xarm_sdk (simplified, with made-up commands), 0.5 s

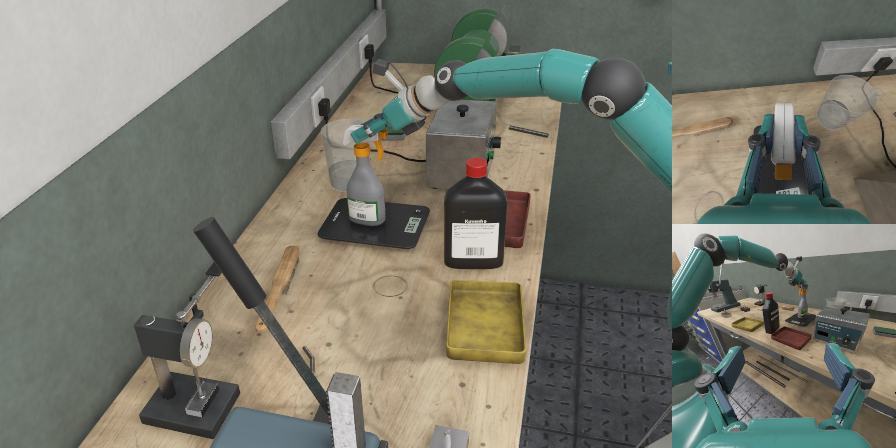R 418 -70 261, 15 99 -7, 99 -15 0, 96. L 644 582 234, 68 48 -56, 58 -81 0, 24. Camera -501 1176 832, 77 -35 -53, -45 -89 -8
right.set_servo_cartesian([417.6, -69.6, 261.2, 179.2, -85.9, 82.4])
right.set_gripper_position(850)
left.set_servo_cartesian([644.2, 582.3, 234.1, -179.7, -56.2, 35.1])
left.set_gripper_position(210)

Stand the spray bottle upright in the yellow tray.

right.set_servo_cartesian([417.2, -70.2, 261.6, 178.2, -86.0, 83.4])
left.set_servo_cartesian([589.7, 597.5, 301.4, -179.9, -57.0, 42.9])
left.set_gripper_position(158)
